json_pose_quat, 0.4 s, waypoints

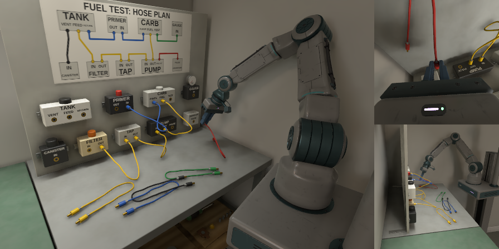R 557 -239 125, 43 7 -90, 29 93 21, 12. Camera 2 610 509, 57 -73 -37, -78 -63 4
{"arm": {"position": [0.557, -0.239, 0.125], "rotation": [0.209, 0.167, 0.961, 0.072], "gripper": 0.012}}

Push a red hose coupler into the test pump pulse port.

{"arm": {"position": [0.621, -0.197, 0.095], "rotation": [0.211, 0.115, 0.964, 0.115], "gripper": 0.000}}
